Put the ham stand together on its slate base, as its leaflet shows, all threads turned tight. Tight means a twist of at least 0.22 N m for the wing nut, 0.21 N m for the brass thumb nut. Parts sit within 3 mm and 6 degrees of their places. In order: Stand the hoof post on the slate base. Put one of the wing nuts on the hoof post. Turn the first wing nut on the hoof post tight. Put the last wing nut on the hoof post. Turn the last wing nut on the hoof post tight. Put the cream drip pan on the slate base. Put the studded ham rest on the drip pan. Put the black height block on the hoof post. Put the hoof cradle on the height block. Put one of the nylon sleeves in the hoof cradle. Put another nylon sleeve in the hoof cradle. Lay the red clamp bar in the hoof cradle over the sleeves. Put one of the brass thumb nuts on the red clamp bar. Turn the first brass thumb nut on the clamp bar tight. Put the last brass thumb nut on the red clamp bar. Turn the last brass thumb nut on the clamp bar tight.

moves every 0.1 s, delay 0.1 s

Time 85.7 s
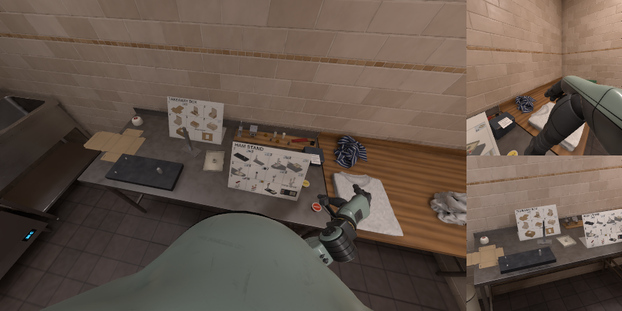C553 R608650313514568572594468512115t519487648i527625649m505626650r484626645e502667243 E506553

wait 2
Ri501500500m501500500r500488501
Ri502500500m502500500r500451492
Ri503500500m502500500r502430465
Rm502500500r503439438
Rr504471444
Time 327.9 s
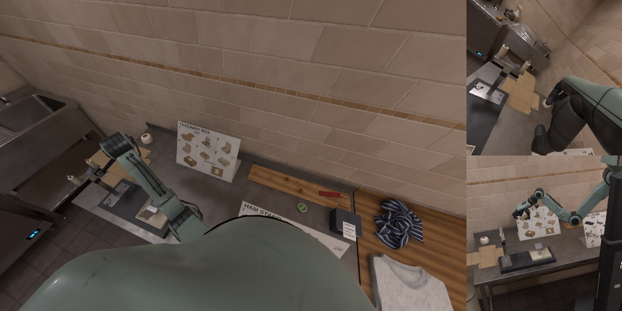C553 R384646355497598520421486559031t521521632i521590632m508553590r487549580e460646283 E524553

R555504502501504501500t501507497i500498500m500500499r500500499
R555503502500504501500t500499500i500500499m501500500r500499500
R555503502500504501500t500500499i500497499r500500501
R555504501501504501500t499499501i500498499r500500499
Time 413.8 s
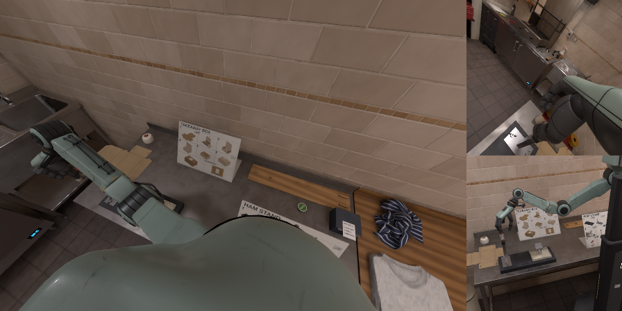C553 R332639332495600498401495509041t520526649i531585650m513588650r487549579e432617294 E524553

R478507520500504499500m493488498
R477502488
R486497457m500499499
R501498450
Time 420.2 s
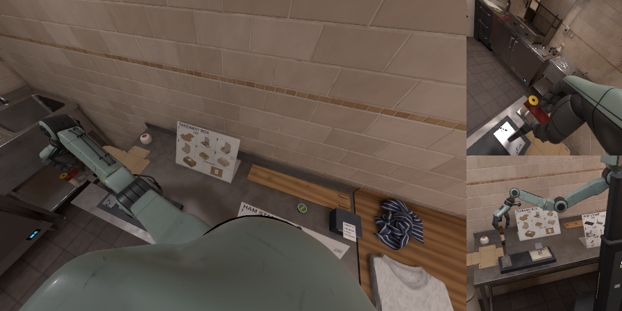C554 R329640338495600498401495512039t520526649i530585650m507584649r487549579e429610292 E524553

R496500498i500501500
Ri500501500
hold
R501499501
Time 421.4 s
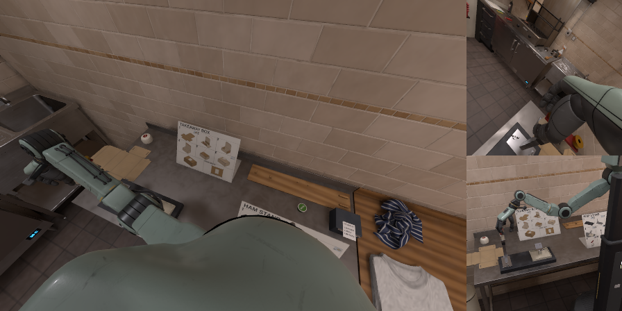C553 R331640324494600500401495512040t520526649i530586650m508586650r487549579e431621286 E524553

R505502534
R515502542m497492499
R511501536m498489498
R490501518i498489499
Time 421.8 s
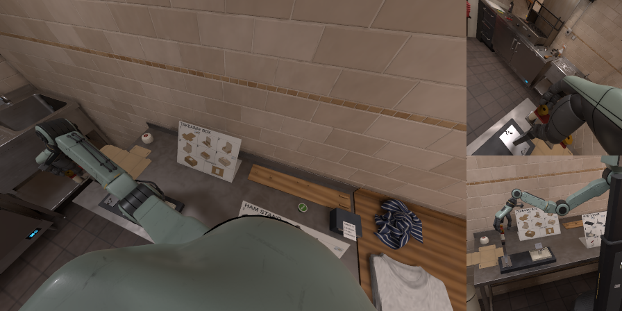C553 R334640336495600499401495511046t520526649i533596651m508589650r487549579e434616293 E524553

R473498490i499491499m500499500
R475498466i500498500m501502501
R489501456
R508501460i500501500
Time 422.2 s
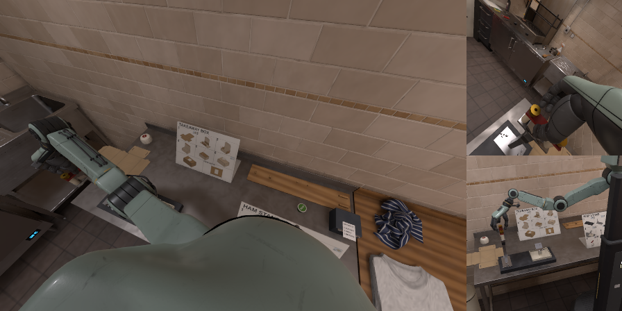C553 R326640333495600498401496512039t520526649i531584650m508584650r487549579e428610291 E524553

R520499475
R520499503
R513500524
R504501529
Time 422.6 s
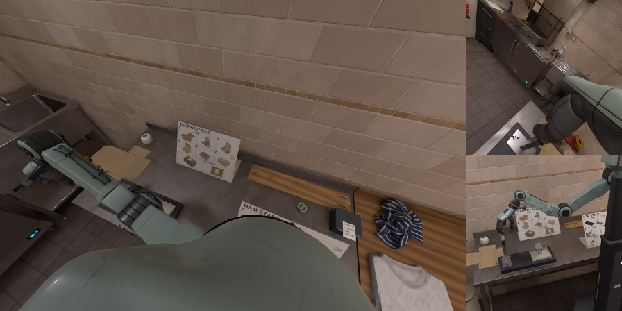C553 R330640323494600500401495512040t520526649i531585650m509586650r487549579e431621285 E524553

R502501532m498499499
R512502541
R515502542m496488497
R496501523m498491498
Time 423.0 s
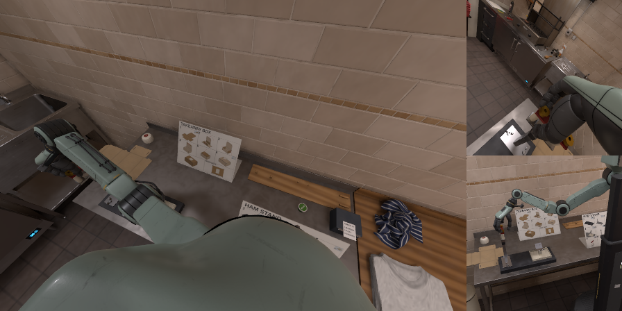C553 R333640335495600499401495511046t520526649i533593651m509591651r487549579e434616293 E524553

R475499497i498488499m499499500
R472498470i500498500m500502501
R484500456
R504501457
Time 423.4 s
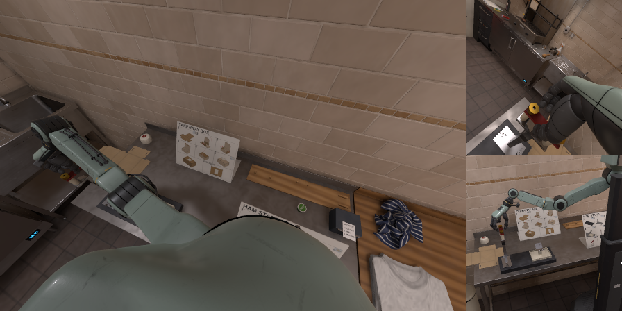C553 R326640335495600498401496512039t520526649i530584650m507584649r487549579e427609292 E524553

R520499470i500501500
R522499498
R514500522
R505501529
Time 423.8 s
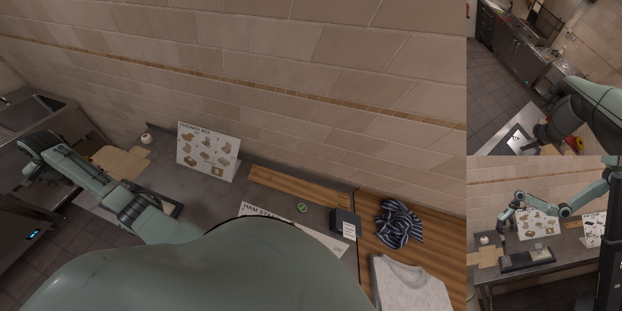C553 R330640323494600500401495512040t520526649i531585650m508586650r487549579e431621285 E524553

R502502531m499499500
R509502539
R517501544m497489498
R500500528m498490497
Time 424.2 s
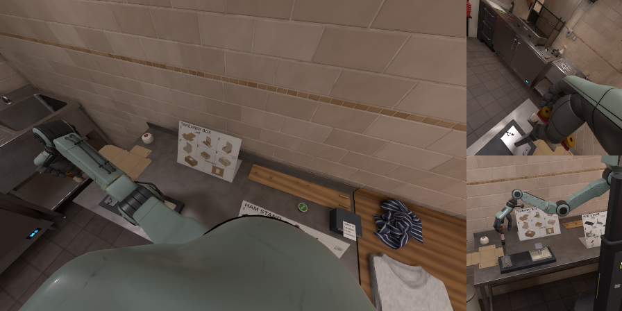C553 R333640334495600499401495510045t520526649i532589651m509592651r487549579e434617293 E524553

R478500507i496486498m499497499
R472499477i499495499m500501500
R482500457i500499500
R500501455i501501501
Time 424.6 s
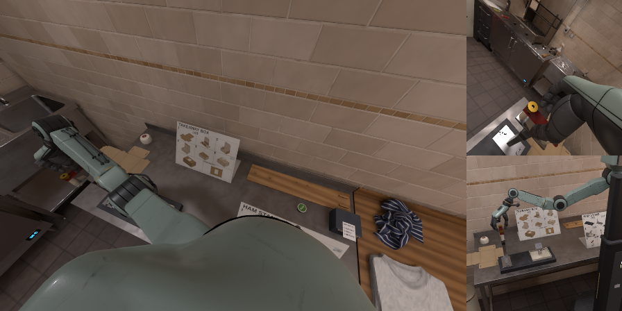C553 R326640335495600498401496512038t520526649i530584649m507584649r487549579e428609292 E524553

R517499465
R521499492i500501500
R516499519
R507500529
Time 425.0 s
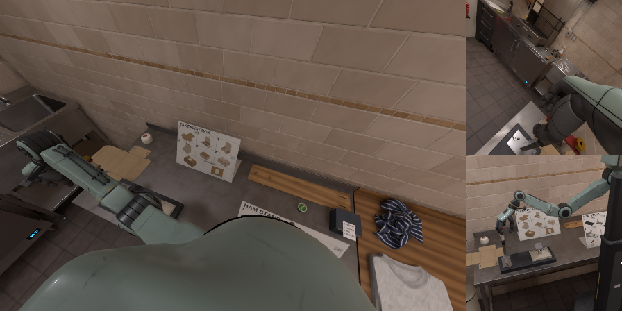C553 R330640323495600500401495512040t520526649i531585650m508585649r487549579e431621285 E524553

R501502529
R507503538m498501501
R515503551
R502505546m497504502
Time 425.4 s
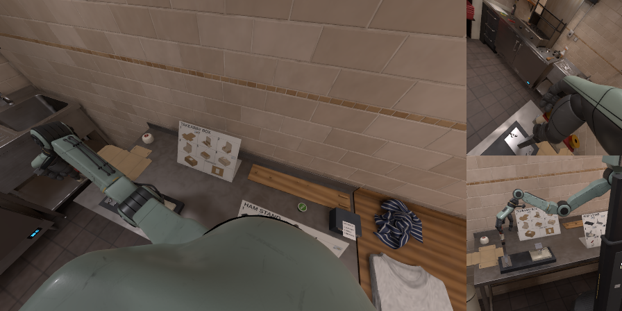C553 R332639332495600498401495509039t520526649i531586650m512583649r487549579e432617293 E524553

R478509528m495503502
R471507499
R481504471m495498500
R498499454i500499500m500499499
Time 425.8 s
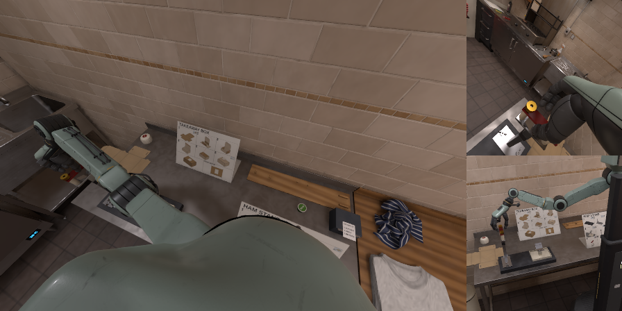C554 R327641336495600498401496511041t520526649i531587650m508587651r487549579e429609292 E524553

R515496455m501499499
R520498480
R516500514
R507502531
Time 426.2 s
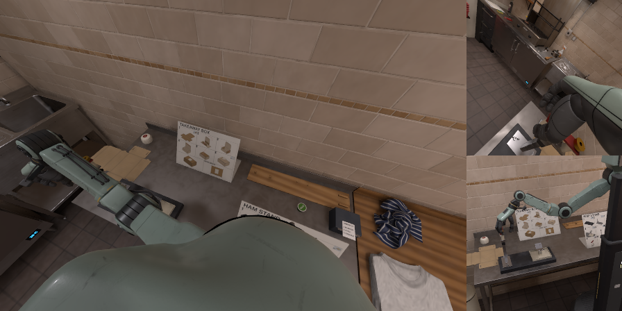C553 R329640322494600500401494512040t520526649i531586650m508586650r487549579e430621286 E524553

R501502530
R507503536m498501501
R516503549m498503502
R506505547m497503502
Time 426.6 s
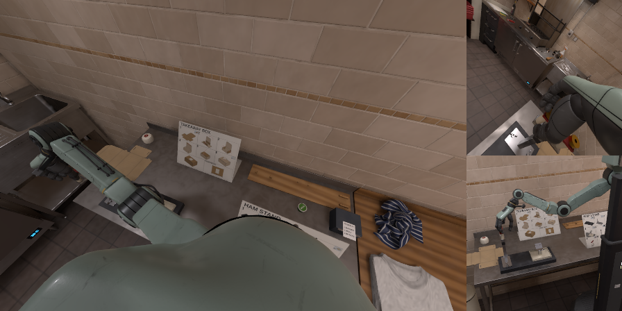C553 R332639331495600498401495509039t520526649i531586650m512584648r487549579e432617293 E524553

R484510530500504499500m496502502
R474512510m495505503
R480508494m495499501
R491500483m499499500
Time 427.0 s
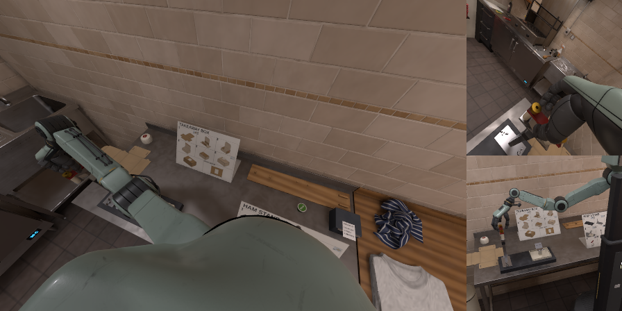C553 R328640337495600498401495511042t520526649i531587650m509588651r487549579e429610293 E524553

R497496482m501498499
R500497489
R500500498
hold
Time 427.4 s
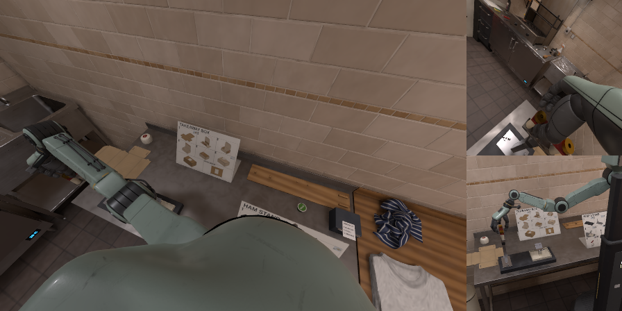C553 R325640332495600499401495512040t520526649i531586650m508586650r487549579e427611291 E524553

hold
R500500500
R503497500
R503498500t500502500i500497500m500498500
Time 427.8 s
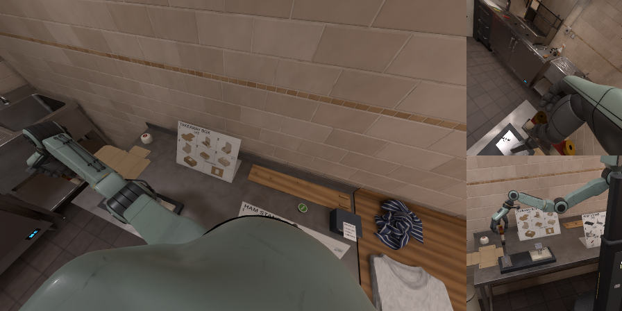C553 R325641332495600499401495513040t520526649i531586650m508586650r487549579e428611290 E524553

R502500499501500500500t500505500i500494500m500495500
R502501497502500499500m500495500
Rt499505500i500494500m500495500
Rt499504500i500494500m500495500
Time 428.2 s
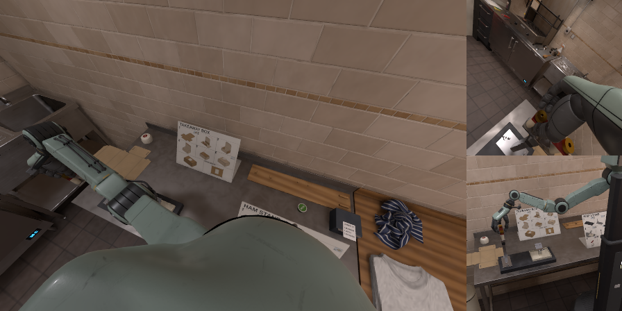C553 R326641331495600500401495513032t520530649i531581650m508582650r487549579e428612289 E524553

Rt500504500i500494500m500495500
Rt500504500i500494500m500495500
Rt500504500i500494500m500499500
Rt500504500i500494500
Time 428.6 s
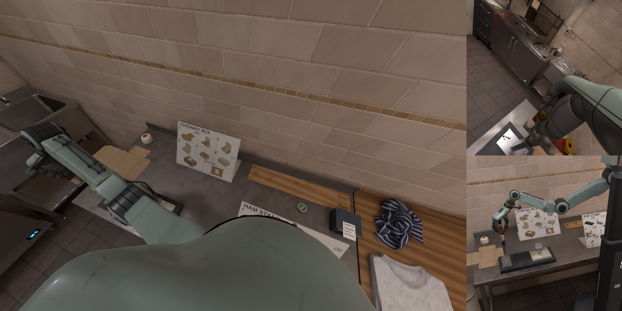C553 R326641331496600501401496512022t520535649i531574650m508577650r487549579e428612289 E524553

Rt500507498i499496498m500495498
Rt502519494i498491496m499489496r500500497
Rt502519494i498491496
Rt502522493i498489496m499488495r500500496
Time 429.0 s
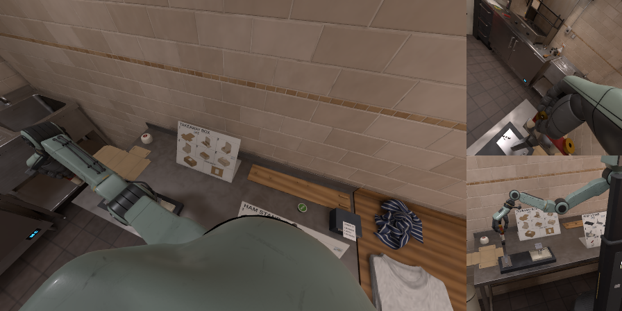C553 R326641331496600501401496512018t519537649i531572650m508576650r487549579e428612289 E524553

Rt502523492i498488496m500487495r500500497
Rr500500497
Ri498488496r500500497
Rr500500497
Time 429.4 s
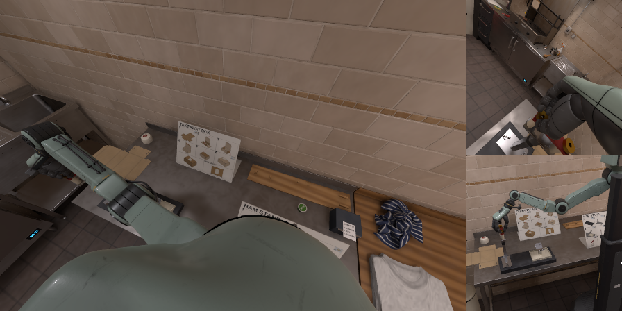C553 R326641331496600501401496512016t519538648i531571650m508576650r487549574e428612289 E524553

Rr500501497
Rr500501497
hold
Rr500501497
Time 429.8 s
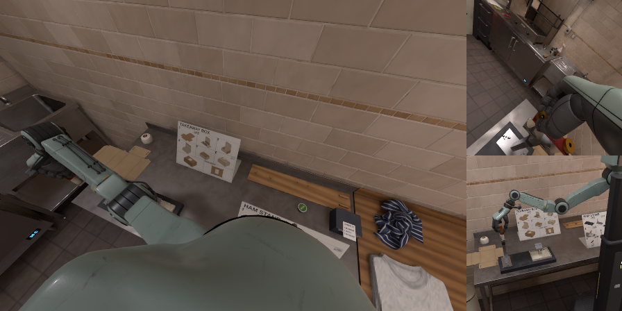C553 R326641331496600501401496512016t520538648i531571650m508576650r487550571e428612289 E524553

hold
hold
R499500500t503523492r499501499
R499501500
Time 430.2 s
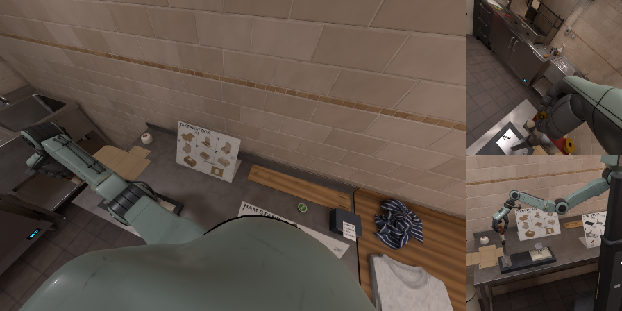C553 R326641331496600501401496512016t519538648i531571650m508576650r487551568e428612289 E524553

hold
hold
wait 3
R500500500500501500500
R500500500500507500500
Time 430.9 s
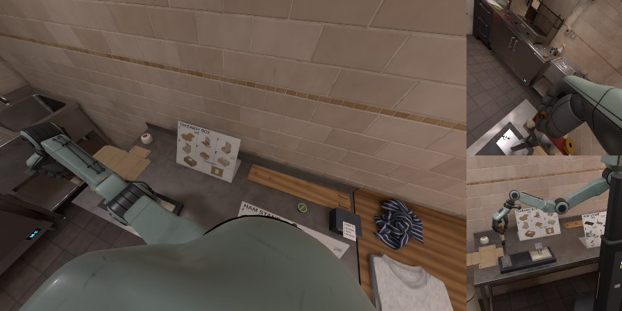C553 R325641331496600501401496512016t520538648i531571650m509576650r486551567e428612289 E524553

R499500500500514500500
R499500500500518500500t503525491i497487495m499486494
R499500500500519500500t504527490i497486495m499485493
R499500500500518500500t505530489i497485495m499483493
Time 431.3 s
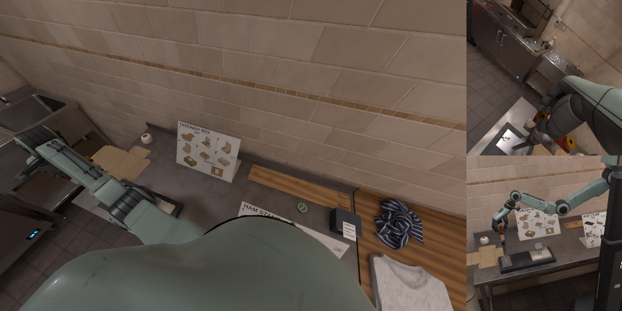C553 R325641331496600501405496530016t518538648i531571650m509576650r486551567e428615286 E524553

R499500501501518500500t507533487i497484494m499481492
R500500501501516500500t509533487
R500500501500515500500
R501500501500514499500t512533487m498480491
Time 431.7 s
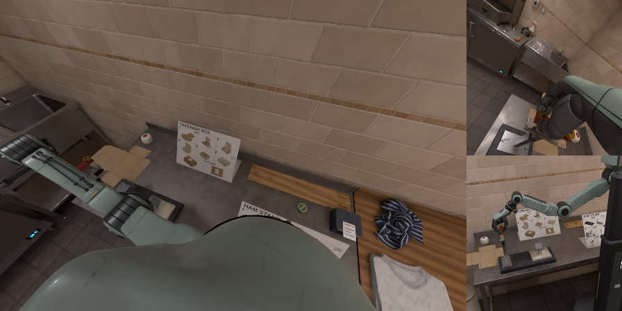C553 R325641332496600503416495554015t514539648i531569650m509576650r486551567e426616282 E524553

R501500501500513499500
R501500501500508500500
R501500501501503500500t515532487
hold
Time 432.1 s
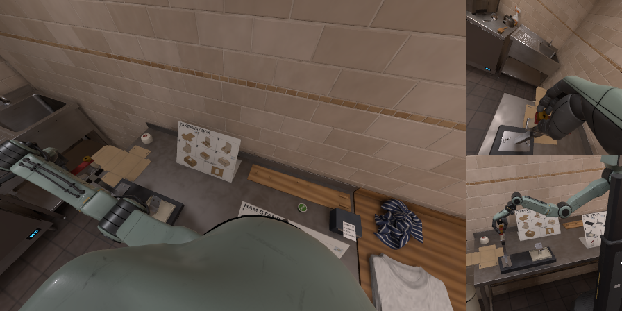C553 R325641332497600503426496567014t513539648i532569649m508576650r486551567e425616279 E524553

hold
R501500502500504500500
R502500502500508500500t516533487
R502500501500510500500
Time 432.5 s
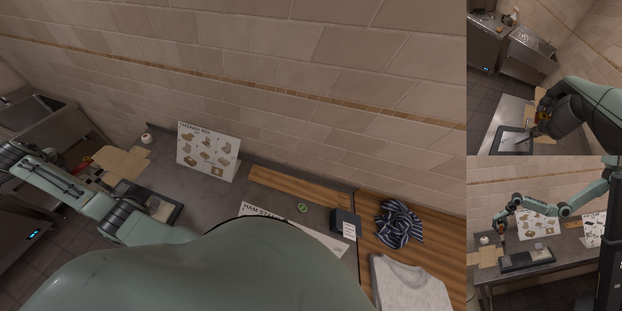C553 R324641332497600503428495569014t514539648i532569649m508576650r486551567e425616279 E524553

R501500501500510500500
R501500502500510499500t517533486i496485493
R502500502500510499500
R502500501500510500500
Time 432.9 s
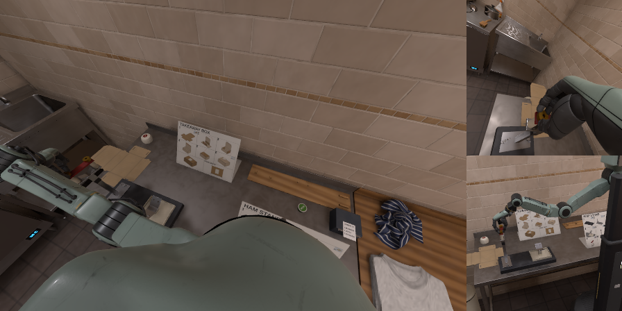C553 R324641332497600504438495578014t515539648i532569649m508576650r486551567e423614277 E524553

R502500501500510500500
R502499502
Rt518533486i495484493m498479490
hold
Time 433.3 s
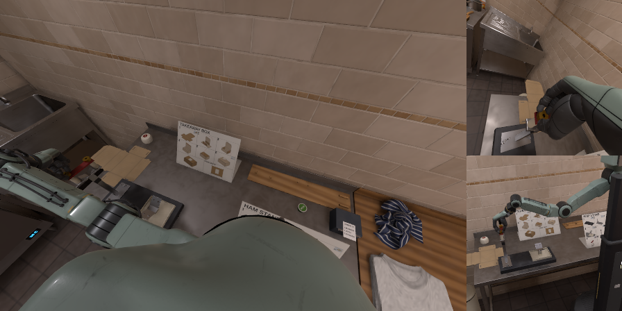C553 R324641331498600504447495585014t515539648i532569649m508576650r486551567e422612276 E524553

hold
R504500502500496500500t509517495i498491497m501490496
R505500501500490500500t499500500i501499500m501501500
R505499501500488500500t499500500i501500500
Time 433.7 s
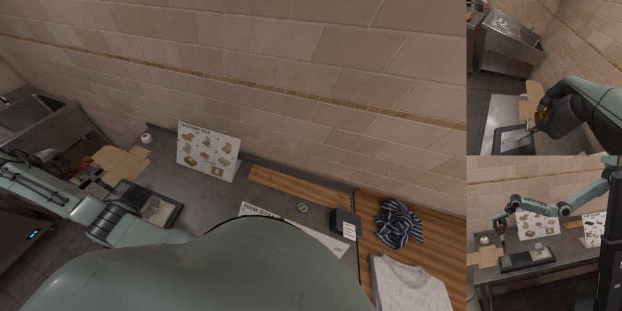C553 R325641331497600504444495583015t517539648i531571649m506576650r486551567e422613276 E524553

R504500500500488500500t499500499m501501500
R503501500500492500500
R501501500t500501500
Rt504500501i498499500m501498499r501497512
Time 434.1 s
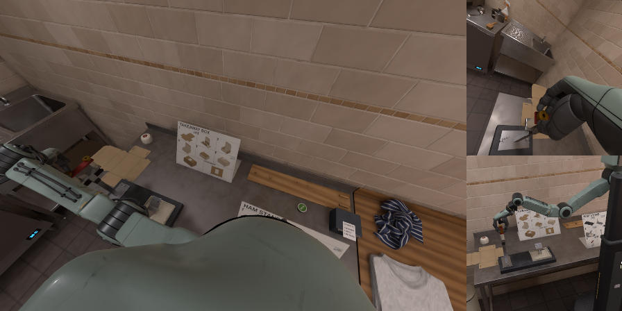C553 R325641331497600504432495573018t516537648i533572650m508578650r486551567e424616278 E524553

Rt504505499i497497499m500496498r501497511
Rt504511498i497494499m500494498r501499506
Rt501508498i499496499m500496499r500501497
Rt500501500i501499500m500499500
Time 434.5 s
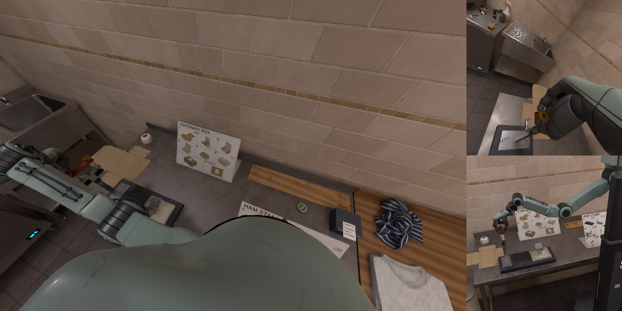C553 R326641331497600504432495573018t518537648i531572650m508577650r487549577e425616278 E524553

Rt499498500i501501500m500501500r499500497
Rm500502500
Rt499498500i500502500r500500499
Rt500498500m500502500
Rt500496500i500504499m500504500
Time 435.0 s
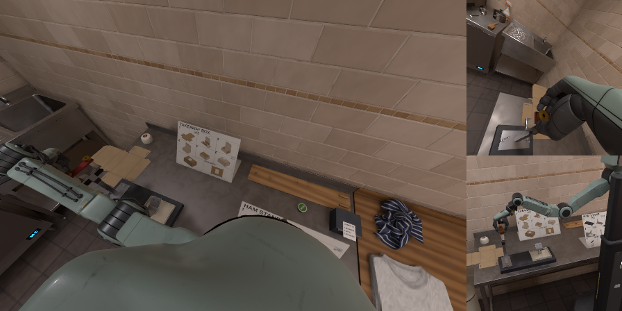C553 R326641331497600504432495573022t517535648i532574650m508579650r486549572e425616278 E524553

Rt501493500i500511499m500507500r500499503
Rt502490500i499517499m500509500r500499505
Rt502489500i499515500m500510500r500499506
Rt501488500i499511500m500511499r500500504
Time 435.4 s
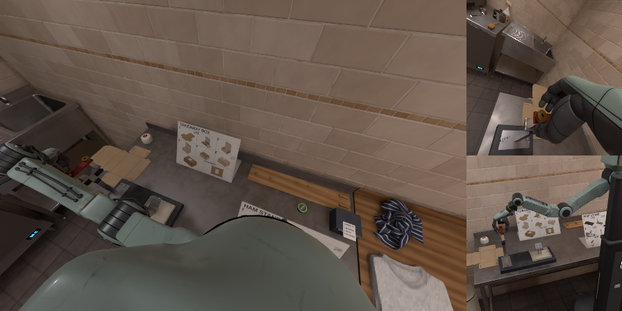C553 R326641331497600504432495573041t518527648i532587649m508587650r486548576e425616278 E524553

Ri499506501m500508500
Rt501495500m500504500r500500501
Rr500500501
Rm500499500
hold
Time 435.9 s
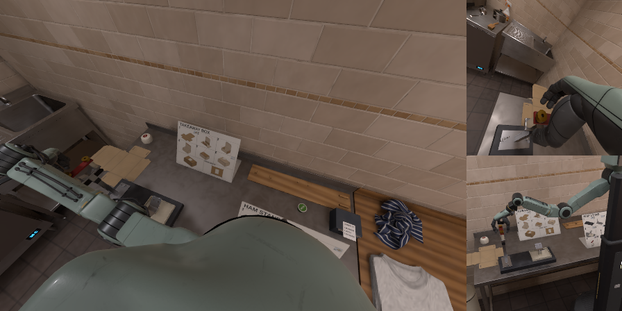C553 R326641331497600504432495573060t520517648i531596650m508596650r486548579e425616278 E524553

R500497500
R500489500
R502482499
R508480496501500502500
R514483493502500504500
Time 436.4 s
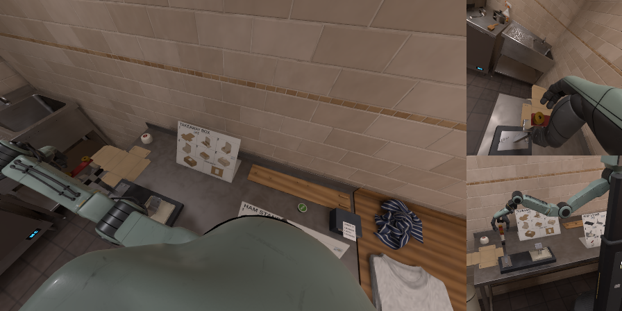C553 R326637331497600504432495573060t520517648i531596650m508596650r486548579e424615278 E524553

R521489490503500505500
R526491488503500507500
R530492486504500508500
R533492485504500508500
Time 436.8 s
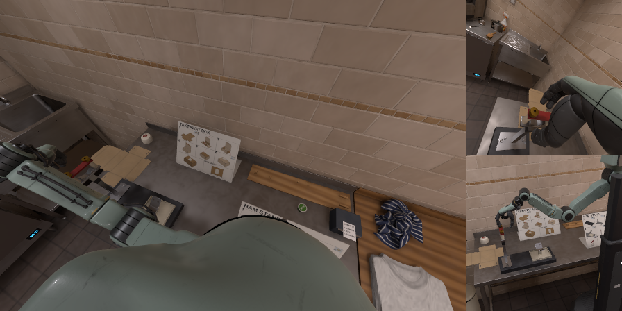C553 R334631327488599508433486572060t520517648i531596650m508596650r486548579e430626275 E524553

R535491483504500509500
R537490482505500510500
R535491483505500509500
R532492485504500507500
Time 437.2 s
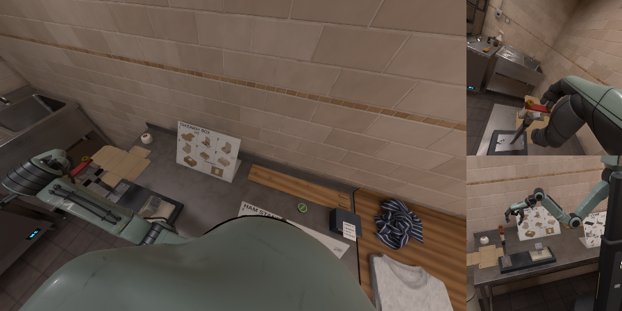C553 R348626320473595516436470571060t520517648i531596650m508596650r486548579e443641269 E524553

R525494489503500506500
R516497493502500504500
R508499496
hold
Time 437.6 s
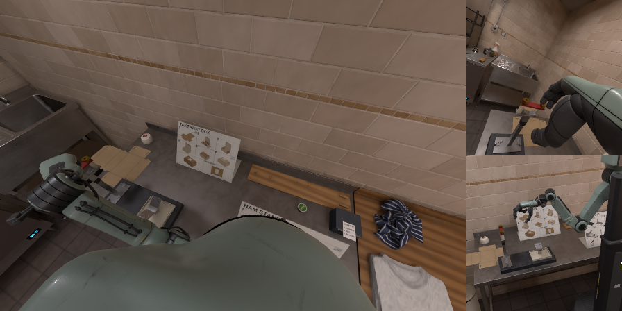C553 R359623315464591521440460569060t520517648i531596650m508596650r486548579e452649264 E524553

hold
hold
hold
hold
